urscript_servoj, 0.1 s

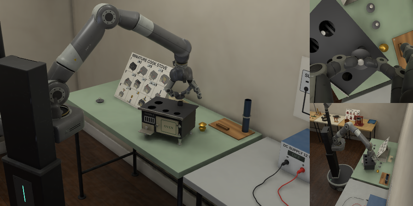R joints 27 36 -12 86 7 64 -23, 619 -320 220, 21 12 -97, 71 -70 6, 10, tips 0 -19 157, 30 94 176, 0 15 160, -30 94 176. Torso joints 788. Base. Camera -1129 -1229 1057, 78 47 -41, 52 -86 0
servoj([0.4750, 0.6360, -0.2025, 1.5033, 0.1241, 1.1207, -0.4011])
rq_move(238)
set_thumb([0.000, -0.019, 0.157])
set_index([0.030, 0.094, 0.176])
set_middle([0.000, 0.015, 0.160])
set_ring([-0.030, 0.094, 0.176])
set_torso([0.788])
set_base([0.000, 0.000, 0.0000])

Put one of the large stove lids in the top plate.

servoj([0.4643, 0.5872, -0.1282, 1.6176, 0.1009, 1.0910, -0.5684])
rq_move(255)
set_thumb([0.000, -0.014, 0.155])
set_middle([0.000, 0.006, 0.155])
set_ring([-0.030, 0.095, 0.176])
set_base([0.000, 0.000, 0.0005])
